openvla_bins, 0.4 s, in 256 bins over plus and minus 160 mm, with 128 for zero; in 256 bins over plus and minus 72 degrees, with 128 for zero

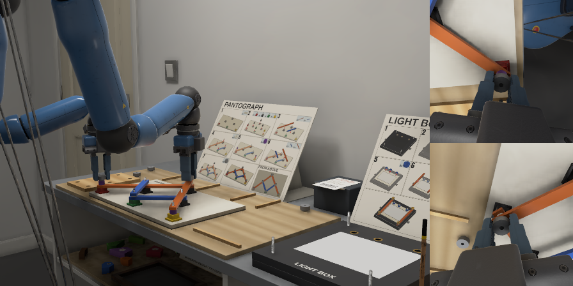R -76 95 1540, 1 99 16, -40 15 -90, 26. L -335 97 1556, 1 99 17, -92 8 -39, 24. Base. Camera 1248, -1 -99 -16

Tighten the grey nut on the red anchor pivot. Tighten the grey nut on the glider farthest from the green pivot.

128 128 128 129 213 142 1 128 128 128 129 212 142 1 128 128 128
